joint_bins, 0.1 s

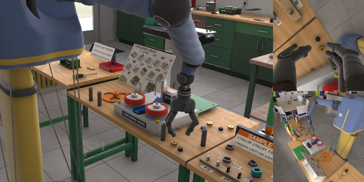R joints 85 87 -123 117 -56 -17 -31, 418 -600 852, 0 0 -100, -83 56 0, 44, tips 0 -34 176, 15 33 178, -15 33 178. Torso joints 872. Base. Camera -516 -1518 1548, 55 75 -36, 81 -58 3

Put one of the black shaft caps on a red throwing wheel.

124 126 127 124 134 128 123 75 128 128 128 128 128 128 128 128 128 128 128 128 128
